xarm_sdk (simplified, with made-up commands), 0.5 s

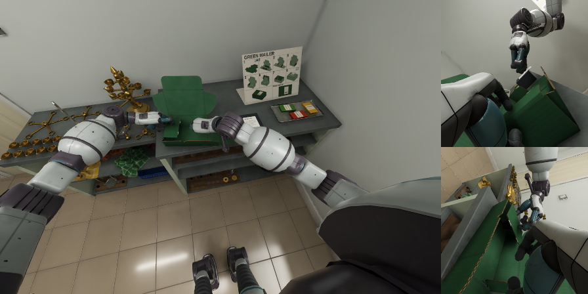R 672 -62 109, 67 -15 -73, 32 94 11, 19, tips 23 29 135, 26 84 135, 9 53 90. L 758 131 67, 16 -55 -82, 15 84 -53, 24, tips 24 -29 133, 24 -93 138, 8 -54 93. Base. Camera 143 -18 693, 54 -13 -83, -24 -97 0
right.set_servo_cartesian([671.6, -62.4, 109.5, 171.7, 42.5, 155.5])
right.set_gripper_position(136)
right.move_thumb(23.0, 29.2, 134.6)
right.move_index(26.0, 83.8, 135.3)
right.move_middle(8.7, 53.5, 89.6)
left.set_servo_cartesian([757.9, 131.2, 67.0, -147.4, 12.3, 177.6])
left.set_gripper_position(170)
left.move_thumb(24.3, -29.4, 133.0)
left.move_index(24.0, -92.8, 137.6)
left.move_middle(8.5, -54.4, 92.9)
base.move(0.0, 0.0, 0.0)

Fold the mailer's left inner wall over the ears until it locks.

right.set_servo_cartesian([663.3, -60.8, 125.6, 161.2, 32.6, 136.4])
right.set_gripper_position(328)
right.move_thumb(22.4, 10.6, 152.7)
right.move_index(21.8, 103.8, 154.6)
right.move_middle(8.7, 54.3, 92.6)
left.set_servo_cartesian([756.7, 134.8, 55.9, -148.3, 12.5, 176.9])
left.set_gripper_position(57)
left.move_thumb(24.2, -32.9, 131.8)
left.move_index(28.5, -69.7, 129.1)
left.move_middle(8.2, -54.4, 93.2)
